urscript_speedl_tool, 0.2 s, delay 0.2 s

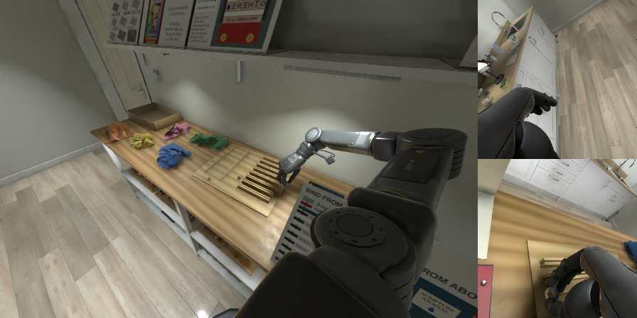R 213 521 491, 0 100 0, -95 0 -32, 13, tips 15 32 124, 24 60 125, 7 60 125, -10 42 56, -22 42 51. L -473 278 -139, 0 100 0, 96 0 -29, 96, tips 15 12 123, 21 -106 124, 4 -106 125, -13 -107 122, -28 -104 102. Base. Head -43 39. Camera 622, 0 62 78, 100 0 0

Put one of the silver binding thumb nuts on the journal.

speedl(in_tool([0.111, -0.107, 0.019, 0.00, 0.00, -0.56]), a=5) # right
rq_move(254) # right
set_thumb([0.000, 0.000, 0.000]) # right
set_index([0.000, 0.000, 0.000]) # right
set_middle([0.000, 0.000, 0.000]) # right
set_ring([0.000, 0.000, 0.000]) # right
set_little([0.000, 0.000, 0.000]) # right
speedl(in_tool([0.000, 0.000, 0.000, 0.00, 0.00, 0.00]), a=5) # left
rq_move(0) # left
set_thumb([0.000, 0.000, 0.000]) # left
set_index([0.000, 0.000, 0.000]) # left
set_middle([0.000, 0.000, 0.000]) # left
set_ring([0.000, 0.000, 0.000]) # left
set_little([0.000, 0.000, 0.000]) # left
set_base([0.000, 0.000, 0.00])
set_head([0.00, 0.00])
